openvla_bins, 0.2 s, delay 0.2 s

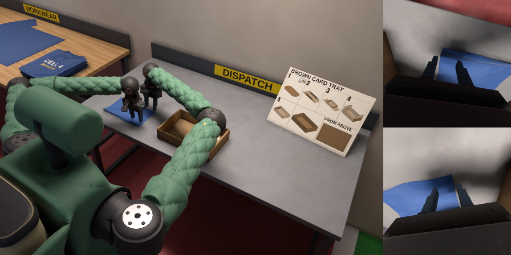R -220 -113 1663, -9 81 59, 83 39 -40, 44. L -281 -51 1588, 3 69 72, -83 -38 40, 44. Base. Camera 1054, 2 -76 -65

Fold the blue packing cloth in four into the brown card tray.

128 133 132 128 128 128 102 128 133 132 128 128 128 103 128 128 128
